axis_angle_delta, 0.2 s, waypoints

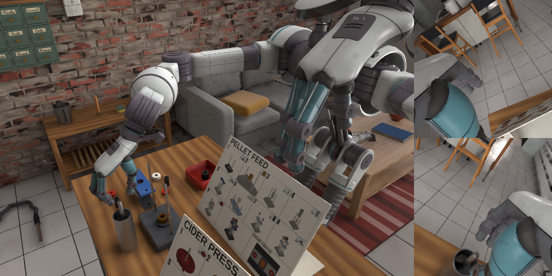R 899 53 219, 0 1 -100, 100 6 0, 40, tips 21 27 153, 34 88 155, 9 88 155. L 679 524 576, 0 0 -100, -98 -19 0, 119, tips 21 14 152, 30 -130 154, 6 -130 154. Base. Camera 989 773 793, -40 -76 -51, -87 48 -3

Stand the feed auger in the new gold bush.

right position: 0.1 0.0 -2.0; gripper: 3.7; thumb: 0.0 0.1 0.0; index: 0.0 -0.2 0.0; middle: 0.0 -0.2 0.0
left position: 0.0 0.0 0.0
base: 0.0 0.0 0.0
